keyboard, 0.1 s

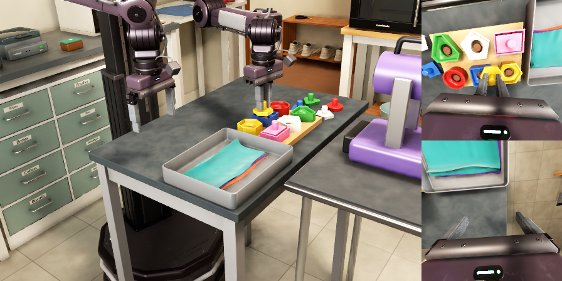R -160 434 996, 0 100 0, -61 0 -79, 110. L 127 478 1162, 0 100 0, -76 0 -64, 17. Base. Camera 570, -2 45 89, 100 5 0

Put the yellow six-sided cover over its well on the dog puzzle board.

L> a9 f1 s7 q1 x3
